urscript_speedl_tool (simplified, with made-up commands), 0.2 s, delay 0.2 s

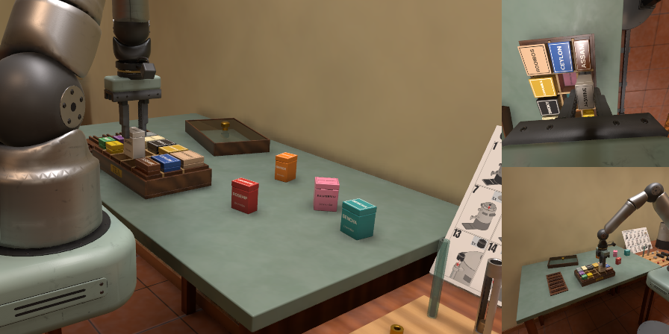R -243 289 1120, 0 100 0, -79 0 -61, 29. Base. Camera 411, 1 31 95, 100 -4 0

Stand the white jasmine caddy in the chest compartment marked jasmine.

speedl(in_tool([0.000, 0.000, 0.088, 0.00, 0.00, 0.00]), a=5)
rq_move(211)
set_base([0.000, 0.000, 0.00])
